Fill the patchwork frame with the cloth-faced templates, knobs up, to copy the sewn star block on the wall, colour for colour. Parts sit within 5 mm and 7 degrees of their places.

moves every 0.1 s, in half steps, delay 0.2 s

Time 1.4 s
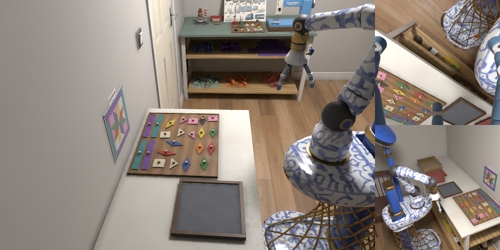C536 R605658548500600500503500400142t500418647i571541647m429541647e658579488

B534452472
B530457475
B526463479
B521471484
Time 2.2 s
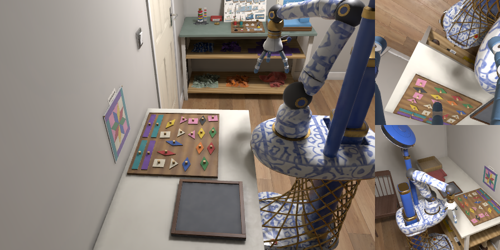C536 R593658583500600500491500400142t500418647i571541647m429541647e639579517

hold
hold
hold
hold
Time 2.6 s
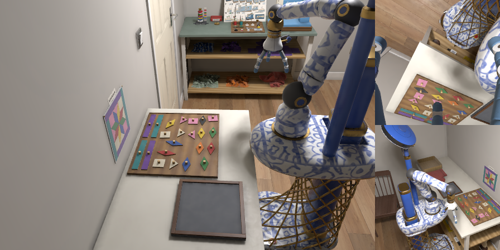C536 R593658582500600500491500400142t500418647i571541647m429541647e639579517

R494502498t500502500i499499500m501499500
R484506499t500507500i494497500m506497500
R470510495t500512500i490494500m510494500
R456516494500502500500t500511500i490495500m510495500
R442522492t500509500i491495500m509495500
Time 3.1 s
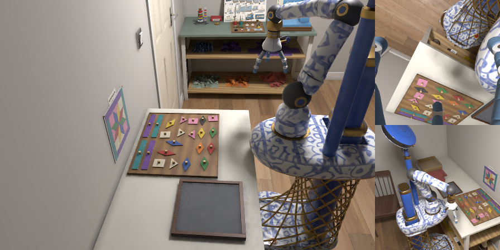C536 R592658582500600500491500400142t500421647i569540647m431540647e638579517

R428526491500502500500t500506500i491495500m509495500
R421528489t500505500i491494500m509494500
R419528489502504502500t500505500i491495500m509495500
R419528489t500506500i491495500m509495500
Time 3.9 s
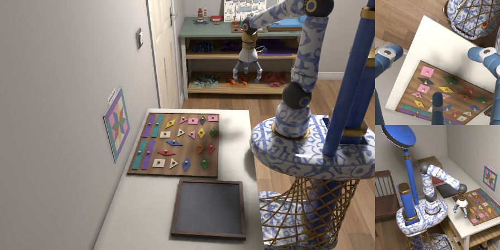C536 R563669578500600499488500401094t500441647i546527647m454527647e608572521

R422532493500504502500t500508500i490494500m511494500
R421530489t500509500i489494500m511494500
R419530487500502502500t500512499i489493499m511494499
R419530487t500512499i489493499m511493499e430530493
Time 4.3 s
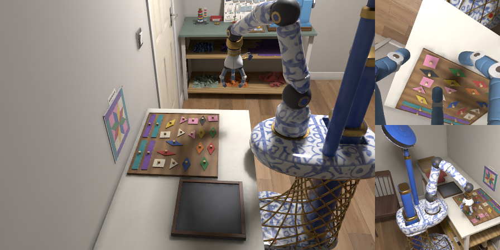C536 R544676576500600500485500401067t500452647i533519647m467519647e575576511

R421530489500502502500t500512500i489493500m511493500e432534493
R421528487500504502500t500512500i490495500m510494500
R421528487t500511500i496498500m504498500
R419528489t500512500i496498500m504498500
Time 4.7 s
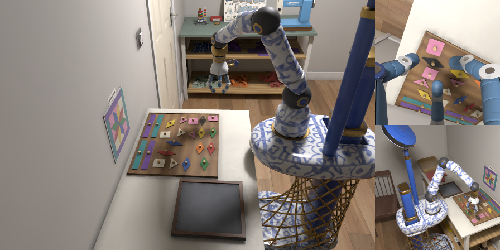C536 R527682573501600500484500401038t500466647i520511647m480511647e560583510

R419528489498502502500t500504500i498499499m502499499
R421528487t500507497i487493494m513493494e448542498
R421528487500504502500t500502500i499499500m501500500
R421528487t500503499i498499499m503499499
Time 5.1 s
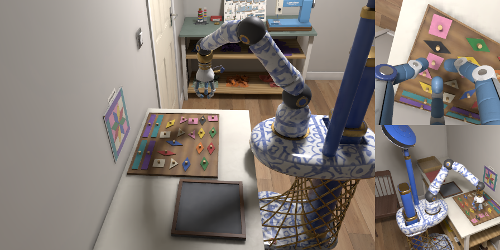C536 R510689571500600500482500402023t500478647i515509646m484509646e548591510

R421530489t500510496i491494494m510494494
R421530489500502502500t500500501i503502502m497502502
R421528489500504502500t500500501i500500501m499500501
R421528487t500504499i495498498m504498498e458554506
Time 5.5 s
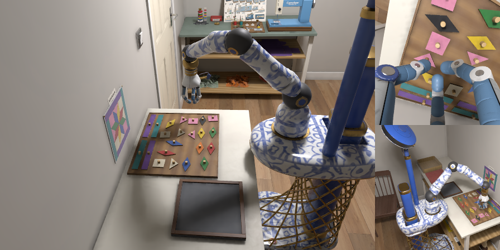C536 R494695568501600500480500402005t500485644i508504642m493504642e539601511

R421528489500502502500t500500501i505503502m495503502
R421528489500502502500
R421528489500504502500
R421528489
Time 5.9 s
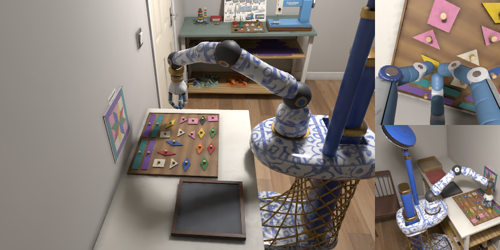C536 R477701566501600500478500402009t500485645i510506644m490506644e530613513

R421528489500502502500
R430526491500502502500
R438522491500502502500
R450518492500502502500
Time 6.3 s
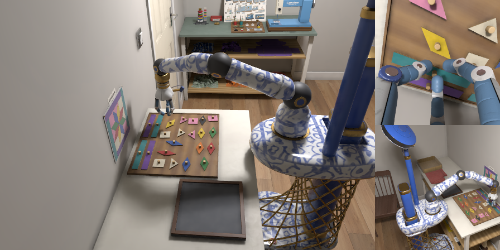C536 R462707564501600500477500403019t500483646i515509647m485509647e525624517

R462514498
R476508499
R486504499
hold
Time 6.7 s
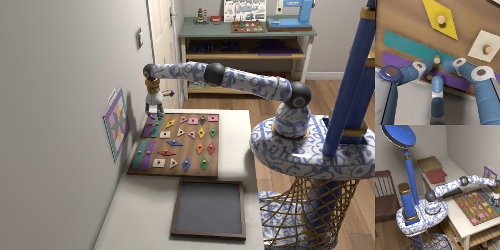C536 R451711562501600500475500403019t500483646i515509647m485509647e522639526

hold
hold
R508512500
R514526499
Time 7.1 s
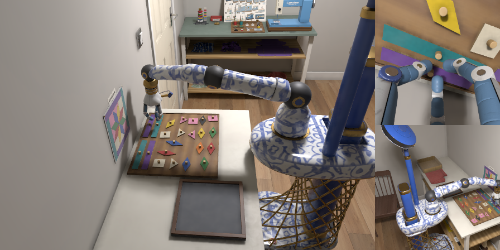C536 R450712562500600500475500403019t500483646i515509647m485509647e522640527

R510526500
R504518500
R500520500
R500524500t500502500i497499500m503499500
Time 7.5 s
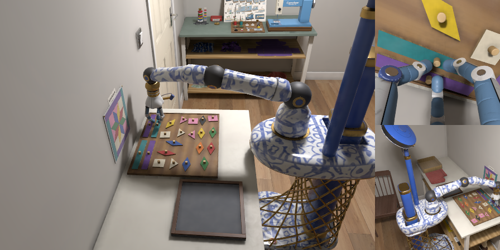C536 R451716562500600500475500403019t500483646i515509647m485509647e522639524

R500520502t500504500i496497500m504497500
R500512500t500504500i495497500m505497500
R500506500t500504500i495497500m505497500
Rt500504500i495497500m505497500
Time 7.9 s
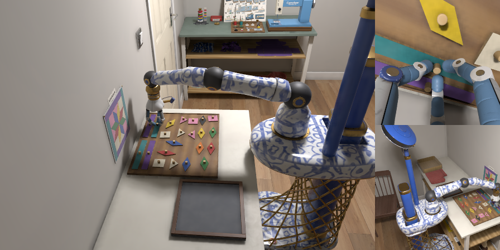C536 R451720562500600500475500403015t500485646i513508647m487508647e521641524

Rt500501500i498499499m502499499
Rt500504498i494497496m506496496
Rt500507496i490494493m510494493
Rt500508495i489493493m511493493
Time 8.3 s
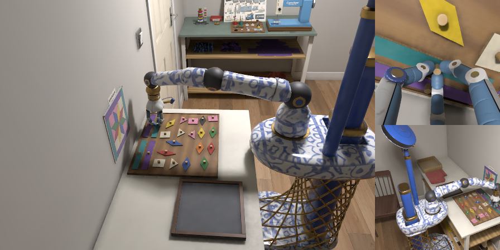C536 R451721562500600500475500403009t500487647i511506647m489506648e521641524

R500498500i489494494m511494494
R500488500e500498494
R500478500e500494492
R502472496500502500500i490494494
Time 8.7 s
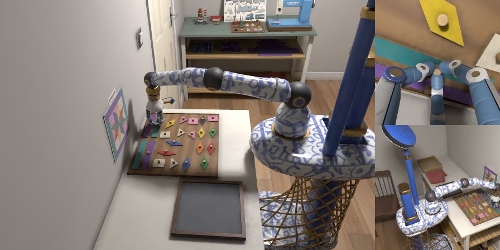C536 R451721562500600500475500403007t500488646i510505646m490505646e521641525

R504470492500504500500
R513472475500510500500
R524478455500518500500
R539484428500530500500
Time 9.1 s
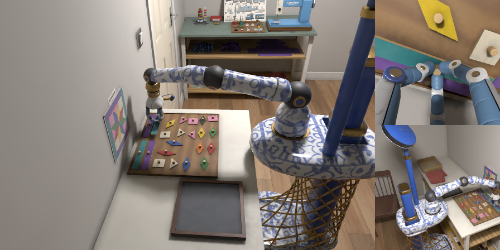C536 R452714560500600500472500404007t500488646i510505646m490505646e522636520

R552488408500538500500
R560494393500544498500
R561498385500548498500e540450390
R563500383500548498500e546458392
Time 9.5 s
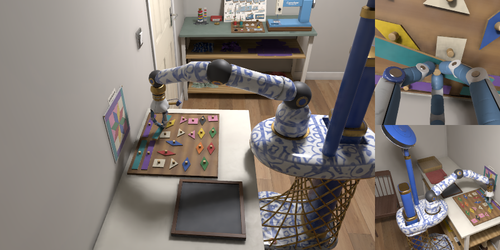C536 R462712542499600500448499414007t500488646i510505646m490505646e527621500

R563498381500548498500e552462400
R563498381500548498500e556468408
R563500381500550498500e560474411
R563500383500550498500e565478417
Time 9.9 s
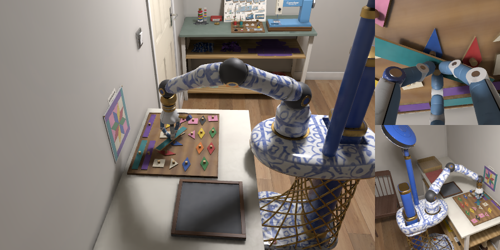C536 R474712520499600500425499434007t500488646i510505646m490505646e534614484

R563500383498548498500e569484421
R561500383498548500500e573488425
R563500383500548498500e577492429
R563500383500548498500e579496435
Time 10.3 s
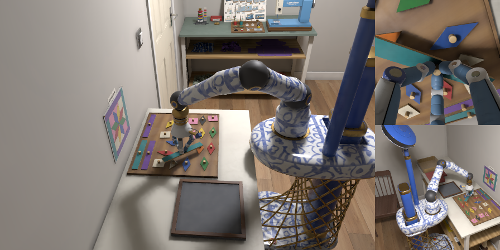C536 R489712492499600500405499469007t500488646i510505646m490505646e552608461

R561500385498546498500e580500441
R556502394498544500500
R550504406500538500500
R541506426500530498500
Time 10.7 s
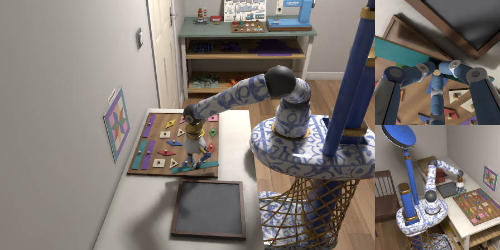C536 R500712471500600500400500499007t500488646i510505646m490505646e565608451

R532506445498524498500
R519506465498516500500
R511504480498508500500e514508489
hold
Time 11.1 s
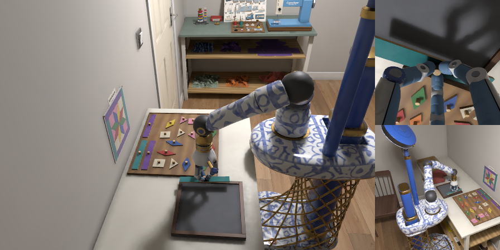C536 R508713456500600500402500520007t500488646i510505646m490505646e576609444

hold
Rm510493494
hold
R500500500
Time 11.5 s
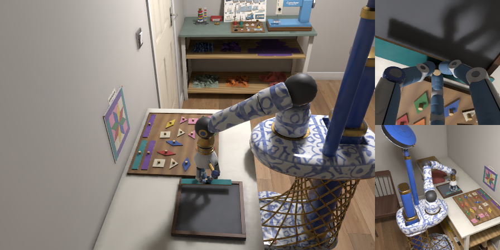C536 R509714455500600500402500522007t500488646i510505646m490505646e578610443

R502506502502502500500
R504512502504504502500
R504514502
R504514500
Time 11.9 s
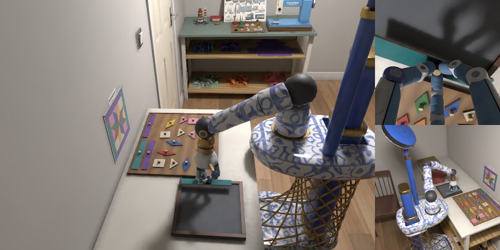C536 R509715455500600501403499523007t500488646i510505646m490505646e578611442

R502514500
R500512500
R498510500
R500510500
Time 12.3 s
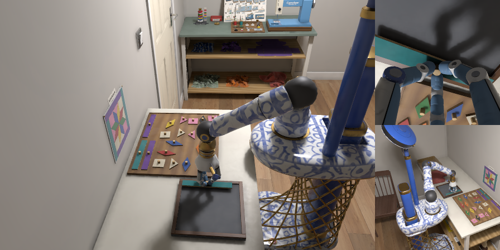C536 R510718455499600502403499524007t500488646i510505646m490505646e578612441

R500508502
R498506504
R498502504
R498500504
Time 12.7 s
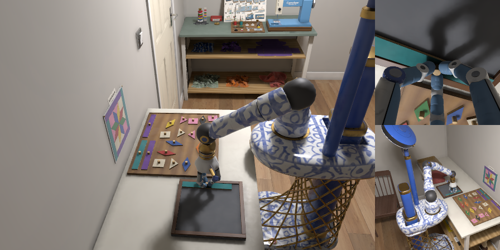C536 R510720455499600502403499524007t500488646i510505646m490505646e577613441

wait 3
R498502500t500504498i495497497m505497497
Rt500501500i499500500m501500500
Rt500499500i501501500m499501500
Rt500498500i501501500m499501500
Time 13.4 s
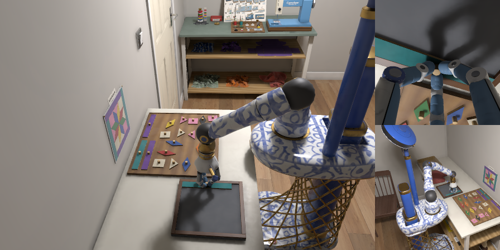C536 R509720456499600501403499524009t500486646i510505646m490505647e576613441

Rt500498500i502501500m498501500
R500498500t500497500i503502500m498502500
R500490500m497502500
R500482500t500498500m498501500
R500474502t500501500i502501500m498502500
R494470504500504500500t500501500i501501500
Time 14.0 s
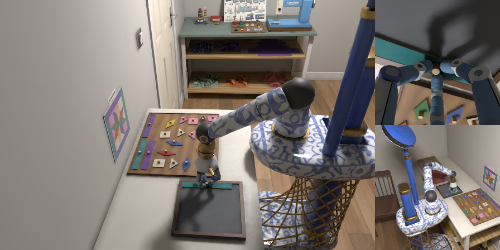C536 R509719456499600502403499524015t500483646i514507646m487507646e577612442

R477472517500512500500t500500501i501501500e490500502
R457478534500522500500t500499500m499501500
R434486553500532500500t500499500i500501500
R417492567500542500500
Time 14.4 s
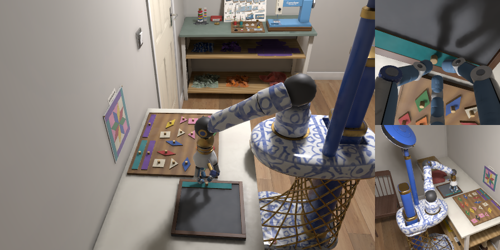C536 R507714457499600501404499527017t500483646i515508646m486508646e577611442

R403496578500550500500e407542528
R397498582498552500500e403548538
R395500586498554500500e402550550
R393500586498554502500e404550560
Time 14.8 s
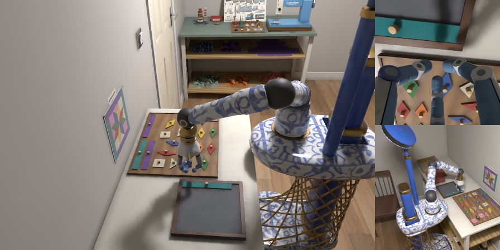C536 R488711473500600502419499558019t500482646i515508646m485509646e556619449

R393500584500554502500e409550570
R395500582500552502500e413552582
R405502576498548502500e425552585
R415506568498542504500
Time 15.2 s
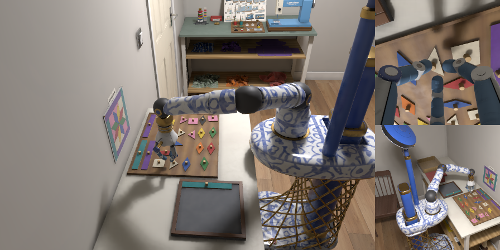C536 R468711488501600501443500582019t500482646i515508646m485509646e541628460

R432506553500534504500
R450506540500526504500
R467504523498516504500
R481504513498510502500
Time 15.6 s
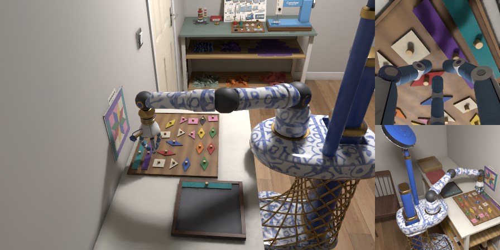C536 R451712503501600501472500596019t500482646i515508646m485509646e526638478

hold
R498500500
hold
R500500500
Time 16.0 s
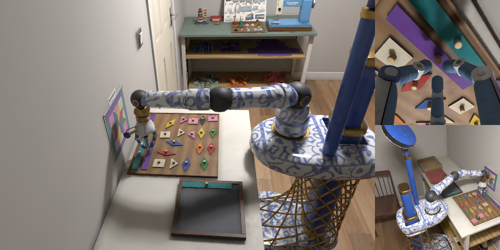C536 R446713507500600500480500598019t500482646i515508646m485509646e523642485

R500502500
R498512500
R496524502
R498530502
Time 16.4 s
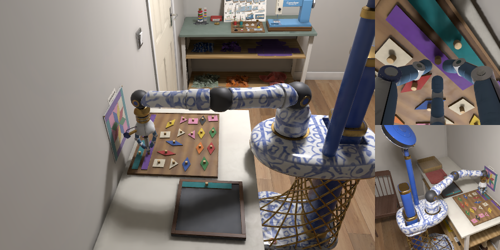C536 R446714507500600500480500598019t500482646i515508646m485509646e523642485

R500528500t500502500i498499500m502499500
R500520500t500505500i496498500m504498500
R500514500
Rt500505500i496498500m504498500
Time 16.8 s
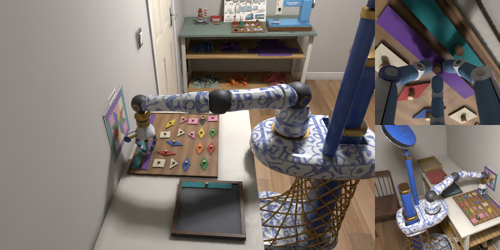C536 R445720507500600500480500598017t500483646i514508646m486508646e523645486

Rt500505500i496498500m504497500
Rt500501500i498499500m502499500
Rt500502498i496497497m504497497
Rt500506497i492495495m508495495
Rt500509495i489494493m511494493
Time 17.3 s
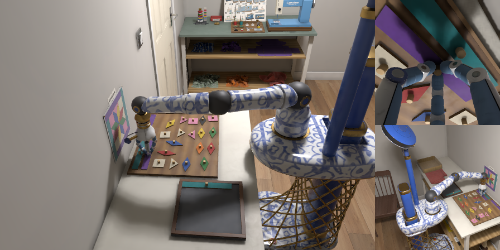C536 R445721507500600500480500598009t500488647i511506647m489507647e523645486

Ri490495494
R500490500
R500482500t500507496
R502474498
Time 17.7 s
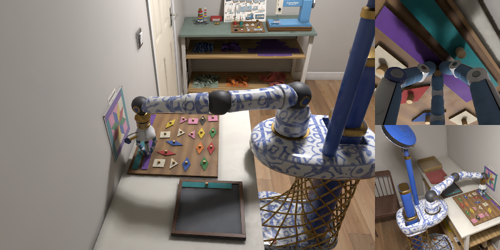C536 R445721507500600500480500598007t500489646i510506646m490506646e523645486

R504470494
R513472477
R524478459e522482449
R535486433
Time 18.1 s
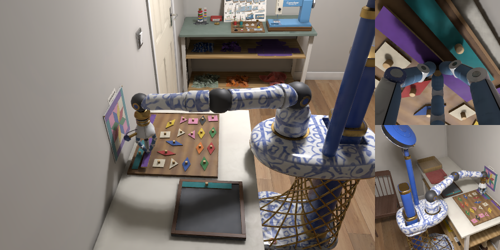C536 R446716506500600500480500598007t500489646i510506646m490506646e523643485

R544490412
R554494400
R558498396
R558500394e561484423
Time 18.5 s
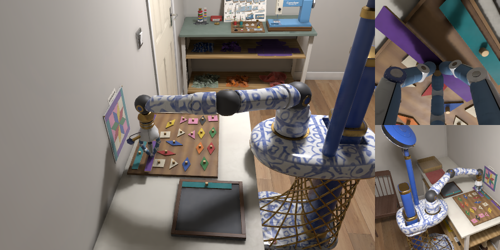C536 R452713493500600500480500598007t500489646i510506646m490506646e530638472

R558500392e561490429
R560500391e563492435
R560500391e564492443
R558498392e562494449
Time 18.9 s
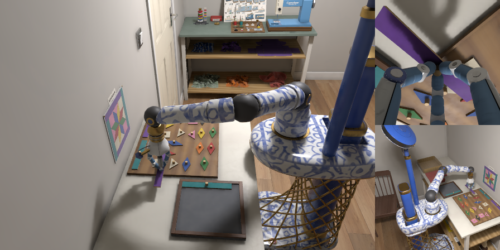C536 R464713471500600500480500598007t500489646i510506646m490506646e542633455

R556500394e560498456
R552502404
R547504414
R537506432
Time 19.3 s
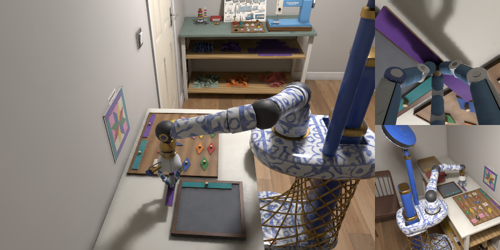C536 R478713445500600500480500598007t500489646i510506646m490506646e558632441

R528508449
R517506467
R509502482
R504500494
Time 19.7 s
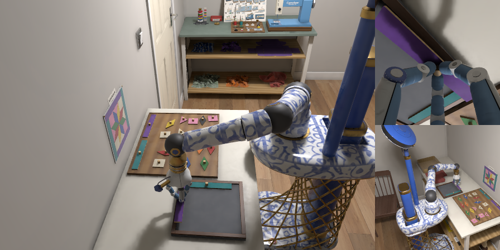C536 R485714433500600500480500598007t500489646i510506646m490506646e563632438

hold
hold
R500506500502502500500
R500514498506502500500
R500518498506502500500
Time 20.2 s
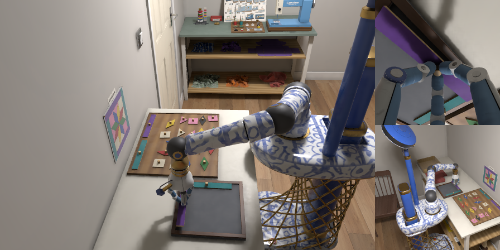C536 R486715430500600500480500598007t500489646i510506646m490506646e564633438

R500516500504502500500
R498512500
R498508500502500500500
R500504498
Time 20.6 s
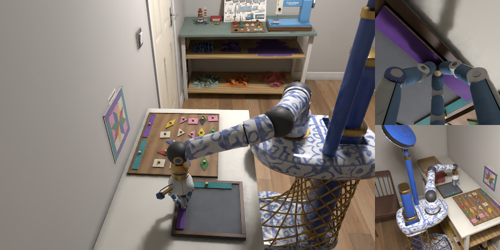C536 R486718430501600504482496598007t500489646i510506646m490506646e564636437

R500502496500500500500e504506498
R500504496496500502500e504506496
R498506500492500502500
R498504502t500507497m509493494
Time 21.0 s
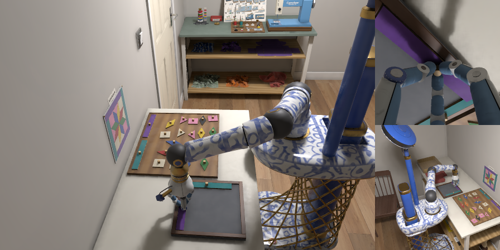C536 R486719429500600504482496598007t500489646i510506646m490506646e564637437

R496502502496500500500
hold
hold
R498502500t500505498i493496497m508495496
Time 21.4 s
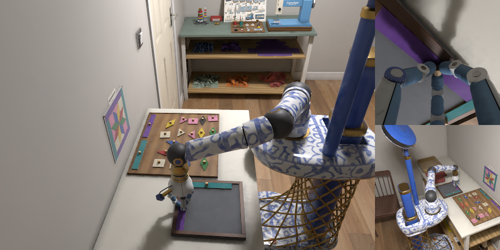C536 R485720429500600500482500598007t500489646i510506646m489506646e563637437

Rt500502499i498499499m503498499
Rt500499500i501500500m499500500
Rt500499500i501501500m499501500
Rt500498500i502501500m498501500
R500500500t500497500i502501500m498501500
R500492500t500497500i502501500m498502500
R500482500t500497500m498502500
